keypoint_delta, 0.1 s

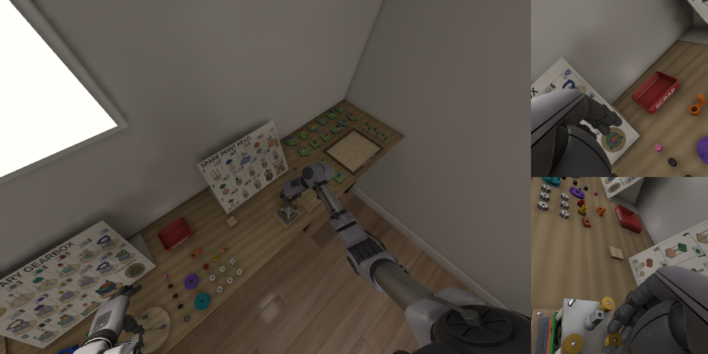R 115 804 378, 1 100 0, -100 1 -8, 10, tips 14 35 124, 22 61 126, 5 59 125, -11 40 62, -27 38 56. L -380 690 -34, 0 100 0, 47 0 -88, 96, tips 15 12 123, 26 -105 124, 5 -106 125, -16 -106 122, -40 -102 103. Base. Head -28 58. Camera 910, 0 85 53, 100 0 0

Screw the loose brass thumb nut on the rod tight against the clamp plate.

R500499500486500490509500512t503513496i499493497m500495498r500500497l500500498 L500500500499500501499499501 B500500500
